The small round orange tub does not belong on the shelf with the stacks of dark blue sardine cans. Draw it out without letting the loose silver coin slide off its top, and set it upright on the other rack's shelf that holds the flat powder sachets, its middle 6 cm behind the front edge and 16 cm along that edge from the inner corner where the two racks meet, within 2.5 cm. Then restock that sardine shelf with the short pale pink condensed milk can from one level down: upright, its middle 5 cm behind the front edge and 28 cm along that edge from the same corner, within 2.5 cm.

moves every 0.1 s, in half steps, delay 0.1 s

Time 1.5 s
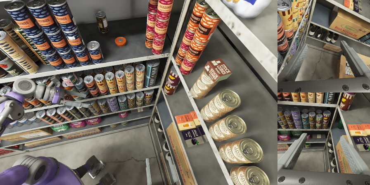C560 R523653259497551586600496506080e421612196 L437654327578563508541459418080e362617222

hold
R500492500 L500492500
R502476501e501480503 L502476501e502482501
R502460501e501460503 L503460502e504464500
R504454505501500498500e500450504 L504456505500500500500e505456499
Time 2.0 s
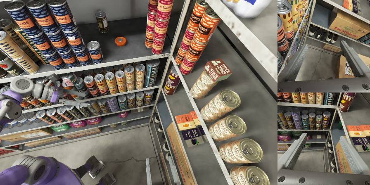C560 R523647258497551586600496506080e421608196 L437648327578562508541459418080e362614222

R504466505500500500500e500454504 L502468504500500500500e505462496
R498480499e500464504 L498480499e505474496
R494498494 L496496495
L496504495499500502500
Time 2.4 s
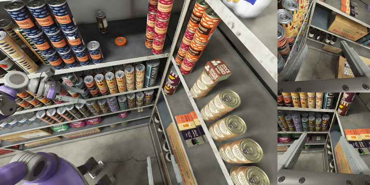C560 R523642259497550586600496506080e421601197 L438643327578562508541459418080e363608221

hold
R498494499500500500500
hold
R502498508500500500490
